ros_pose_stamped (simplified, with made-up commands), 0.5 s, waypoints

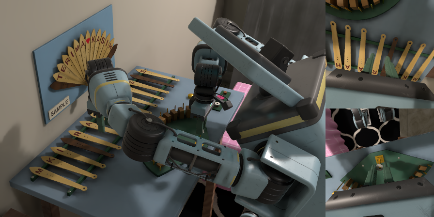R 359 -2 878, 0 0 -100, 0 100 0, 18. L 645 144 893, 0 -1 -100, 0 100 -1, 30. Base. Camera 45 1042 1700, 33 -75 -57, -91 -42 3
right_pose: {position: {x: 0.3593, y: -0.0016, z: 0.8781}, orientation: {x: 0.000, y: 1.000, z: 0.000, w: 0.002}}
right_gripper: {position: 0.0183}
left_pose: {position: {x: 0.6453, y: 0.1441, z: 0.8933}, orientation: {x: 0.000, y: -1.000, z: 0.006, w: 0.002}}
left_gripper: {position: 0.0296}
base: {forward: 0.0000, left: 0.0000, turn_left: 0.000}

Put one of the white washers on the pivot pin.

right_pose: {position: {x: 0.3596, y: -0.0013, z: 0.8716}, orientation: {x: 0.000, y: 1.000, z: 0.000, w: 0.000}}
right_gripper: {position: 0.0105}
left_pose: {position: {x: 0.6449, y: 0.1436, z: 0.8937}, orientation: {x: -0.001, y: -1.000, z: 0.005, w: 0.003}}
left_gripper: {position: 0.0302}
base: {forward: -0.0001, left: 0.0003, turn_left: 0.000}
